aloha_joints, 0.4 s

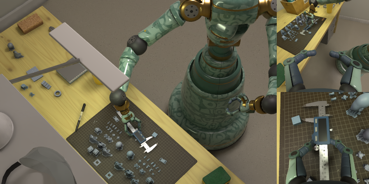R joints 35 56 -21 64 93 -61 31, 480 -393 14, 52 40 -76, 61 -79 1, 24, tips 0 -19 95, 0 16 97. L joints 64 6 -25 73 87 -100 25, 459 -42 199, -25 -81 -52, -93 36 -10, 22, tips 0 17 84, 0 -16 85. Torso joints 280. Camera 1278 -300 1629, -52 -5 -85, -3 100 -4
[1.120, 0.103, -0.430, 1.266, 1.524, -1.747, 0.435, 0.26, 0.000, 0.017, 0.084, 0.000, -0.016, 0.085, 0.613, 0.986, -0.364, 1.109, 1.623, -1.066, 0.533, 0.29, 0.000, -0.019, 0.095, 0.000, 0.016, 0.097, 0.280]

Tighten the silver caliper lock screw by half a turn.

[1.120, 0.102, -0.430, 1.265, 1.524, -1.747, 0.435, 0.27, 0.000, 0.017, 0.084, 0.000, -0.016, 0.085, 0.608, 0.989, -0.363, 1.115, 1.625, -1.064, 0.534, 0.35, 0.000, -0.023, 0.095, 0.000, 0.020, 0.097, 0.280]
